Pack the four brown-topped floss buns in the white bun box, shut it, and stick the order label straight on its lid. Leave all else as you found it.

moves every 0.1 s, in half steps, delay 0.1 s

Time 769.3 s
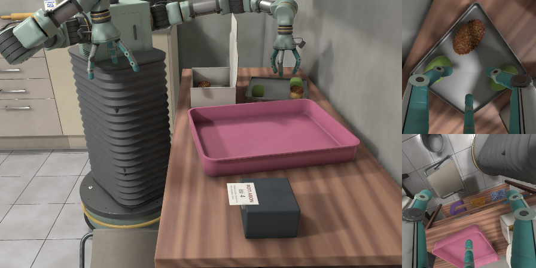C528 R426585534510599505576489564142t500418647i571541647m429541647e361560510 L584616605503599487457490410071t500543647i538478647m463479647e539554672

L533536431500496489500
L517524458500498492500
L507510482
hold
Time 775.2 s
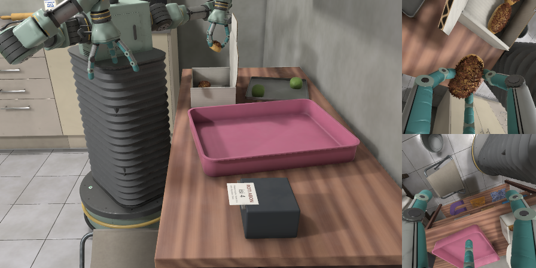C528 R426585534510599505576489564142t500418647i571541647m429541647e361560510 L510597656481597488454481414051t500532646i530483646m471483647e520571729

L458498373516500487500
L482520366510500476500
L498540367504500470500
L510560374499500465500
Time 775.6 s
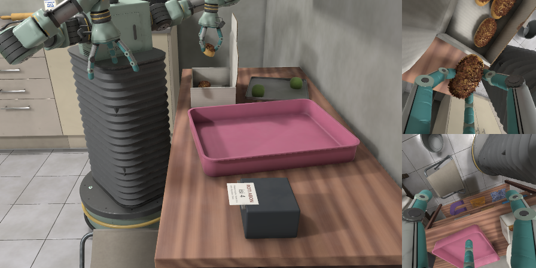C528 R426585534510599505576489564142t500418647i571541647m429541647e361560510 L504597638488599497453492412051t500532646i530483646m471483647e532550705

L520574387494500463500
L530588408492500466500
L534596429490500470500
L530598456492500480500
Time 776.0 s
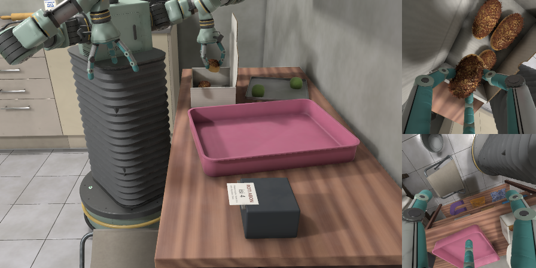C528 R425585534510599505576489564142t500418647i571541647m429541647e361560510 L508611616511599496452502412051t500532646i530483646m471483647e537545681

L518594476494502489500
L510580490496502496500
L503564497497502497500e506532483
L501538501
